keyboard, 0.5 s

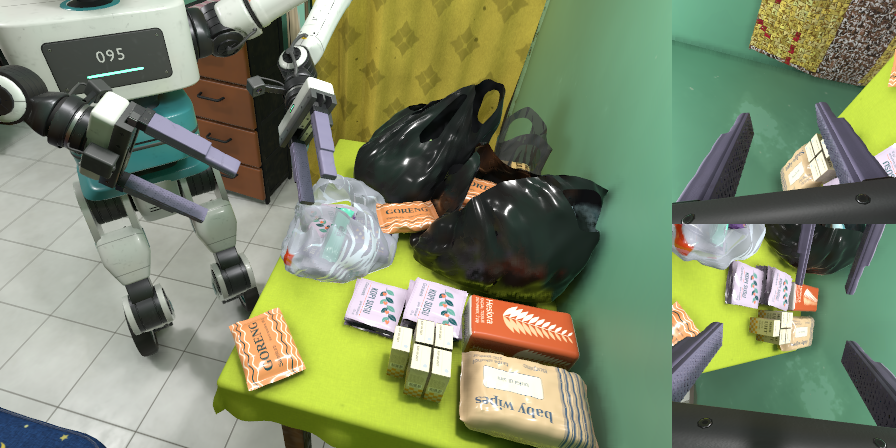R -172 365 467, 83 55 -1, 54 -82 -20, 120. L -24 385 514, 16 34 -93, -47 85 22, 64. Camera 674, 1 67 74, 100 -2 0

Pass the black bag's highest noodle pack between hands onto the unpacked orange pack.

R> d10 f4 s10 i7 e1 l9 L> a29 f9 s15 i2 e9 l3
